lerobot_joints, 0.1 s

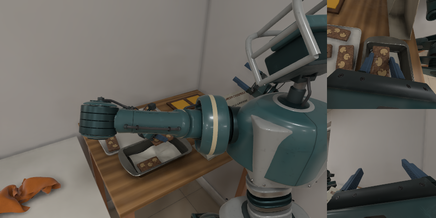R joints 13 -2 -15 130 -110 41 -57, 417 4 321, 45 77 45, 75 -60 28, 110. L joints 52 121 -84 127 -33 46 -96, 255 354 81, 30 -65 -69, -91 -42 -1, 43. Torso joints 382. Base. Camera -475 356 678, 85 0 -53, 1 -100 2
{"right_j1.pos": 12.6, "right_j2.pos": -1.9, "right_j3.pos": -15.3, "right_j4.pos": 130.5, "right_j5.pos": -110.1, "right_j6.pos": 40.7, "right_j7.pos": -56.5, "right_grip.pos": 100, "left_j1.pos": 52.5, "left_j2.pos": 121.0, "left_j3.pos": -83.6, "left_j4.pos": 127.5, "left_j5.pos": -32.8, "left_j6.pos": 45.6, "left_j7.pos": -95.9, "left_grip.pos": 39, "t1.pos": 381.8, "forward.pos": 0.0, "left.pos": 0.0, "turn_left.pos": 0.0}

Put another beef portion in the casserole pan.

{"right_j1.pos": 12.6, "right_j2.pos": -1.9, "right_j3.pos": -15.3, "right_j4.pos": 130.4, "right_j5.pos": -110.2, "right_j6.pos": 40.7, "right_j7.pos": -56.5, "right_grip.pos": 100, "left_j1.pos": 52.2, "left_j2.pos": 120.1, "left_j3.pos": -84.3, "left_j4.pos": 126.8, "left_j5.pos": -33.0, "left_j6.pos": 45.3, "left_j7.pos": -96.4, "left_grip.pos": 36, "t1.pos": 381.7, "forward.pos": -0.1, "left.pos": 0.0, "turn_left.pos": 0.0}
